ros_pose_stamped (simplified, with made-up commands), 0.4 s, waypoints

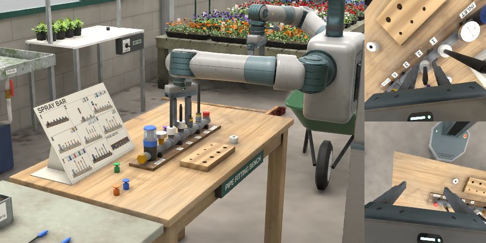R 440 -282 268, 0 0 -100, 0 100 0, 128. L 645 58 96, 0 0 -100, 58 81 0, 48. Base. Camera -354 2110 842, 41 -86 -31, -90 -44 0
right_pose: {position: {x: 0.4404, y: -0.2821, z: 0.2680}, orientation: {x: 0.000, y: -1.000, z: -0.001, w: 0.001}}
right_gripper: {position: 0.1280}
left_pose: {position: {x: 0.6449, y: 0.0583, z: 0.0963}, orientation: {x: -0.306, y: -0.952, z: -0.001, w: 0.001}}
left_gripper: {position: 0.0480}
base: {forward: 0.0000, left: 0.0000, turn_left: 0.000}

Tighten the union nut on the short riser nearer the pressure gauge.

right_pose: {position: {x: 0.4403, y: -0.2817, z: 0.2683}, orientation: {x: 0.000, y: -1.000, z: 0.000, w: 0.000}}
left_pose: {position: {x: 0.6451, y: 0.0579, z: 0.0970}, orientation: {x: 0.218, y: -0.976, z: 0.002, w: 0.000}}
base: {forward: 0.0001, left: -0.0001, turn_left: 0.000}
